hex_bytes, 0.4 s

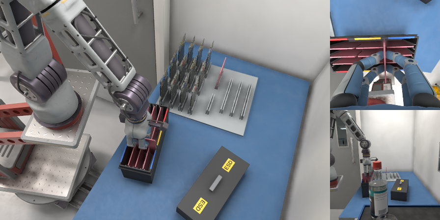R -80 762 378, 1 100 -1, -23 -1 -97, 0, tips 18 -7 146, 18 7 146, -18 7 145, -18 -7 146. Base. Camera 916, 0 84 54, 100 0 0

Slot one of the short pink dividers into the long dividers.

7F98008D8800800800FED800800800800800800800800800800800800800800800
